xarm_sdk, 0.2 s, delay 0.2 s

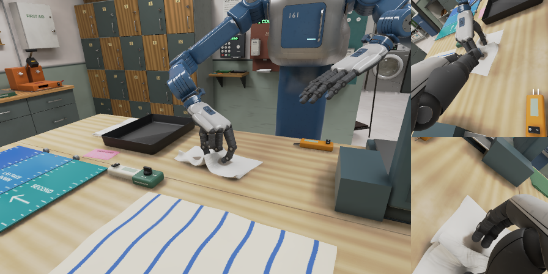R 732 -188 28, 3 1 -100, 14 99 1, 56, tips 21 28 177, 33 105 178, 9 105 178, -14 57 94, -30 55 85. L 532 193 195, 0 0 -100, -57 82 0, 42, tips 79 -148 105, 38 -204 137, 6 -218 145, -25 -205 138, -57 -174 121. Camera 1476 151 417, -83 -42 -37, -44 90 -4
right.set_servo_cartesian([732.1, -188.0, 27.5, 179.4, 1.5, 172.2])
right.set_gripper_position(347)
right.move_thumb(21.3, 28.0, 176.6)
right.move_index(33.2, 104.9, 178.4)
right.move_middle(8.9, 105.1, 178.0)
right.move_ring(-14.1, 57.2, 93.7)
right.move_little(-30.0, 55.0, 84.6)
left.set_servo_cartesian([531.7, 193.3, 194.8, -179.8, -0.1, -145.2])
left.set_gripper_position(261)
left.move_thumb(79.3, -147.7, 105.4)
left.move_index(37.8, -203.7, 137.4)
left.move_middle(6.3, -218.0, 144.7)
left.move_ring(-24.8, -205.3, 138.0)
left.move_little(-56.6, -174.4, 120.7)

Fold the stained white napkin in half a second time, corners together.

right.set_servo_cartesian([732.2, -188.1, 27.6, 179.4, 1.5, 172.2])
right.set_gripper_position(207)
right.move_thumb(21.3, 40.3, 176.6)
right.move_index(33.2, 92.0, 178.4)
right.move_middle(8.9, 92.7, 178.0)
right.move_ring(-14.2, 57.2, 93.5)
right.move_little(-30.2, 54.9, 84.2)
left.set_servo_cartesian([531.7, 192.9, 194.7, -179.8, 0.0, -145.2])
left.set_gripper_position(259)
left.move_thumb(78.9, -147.9, 105.5)
left.move_index(37.8, -203.2, 137.6)
left.move_middle(6.3, -217.3, 144.5)
left.move_little(-56.4, -174.5, 121.0)
